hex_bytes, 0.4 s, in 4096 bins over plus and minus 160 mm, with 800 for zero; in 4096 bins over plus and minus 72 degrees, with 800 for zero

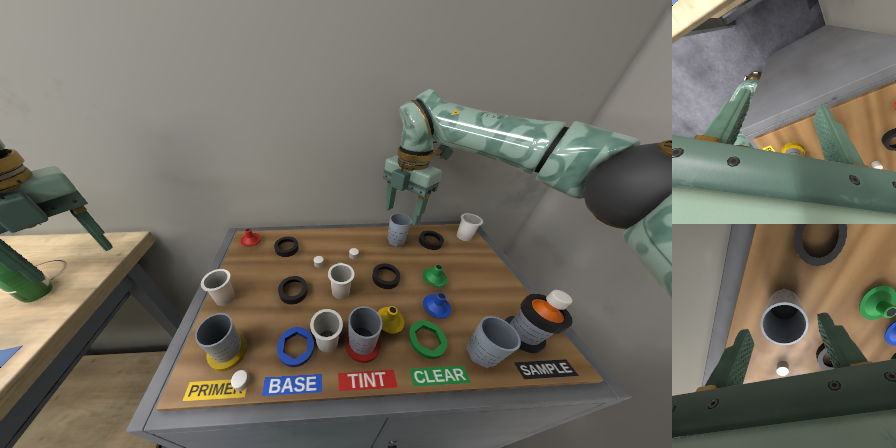R 161 309 444, 0 100 0, 62 0 -78, 68. L -399 246 235, 1 100 0, 60 -1 80, 68. Base. Camera 419, 0 62 79, 100 0 0

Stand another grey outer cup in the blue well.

7F680681080080080061C80080080080080080062A800800800
